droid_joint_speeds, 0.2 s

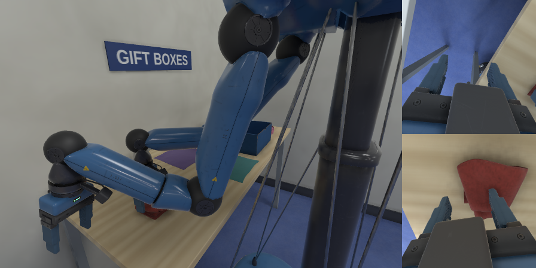R joints -56 40 56 0 -96 42, 402 270 57, 0 0 -100, 24 -97 0, 67. L joints 41 10 114 -1 -113 -25, 402 497 113, 14 14 -98, 28 -96 -10, 70. Torso joints 672. Base. Camera -75 598 471, 56 -77 -31, -82 -58 -4

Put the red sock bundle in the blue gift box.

[0.01, -0.04, 0.28, 0.00, -0.24, 0.10, 0.20, 0.00, 0.00, 0.00, 0.00, 0.00, 0.00, 0.25, 0.000, 0.000, 0.000, 0.00]
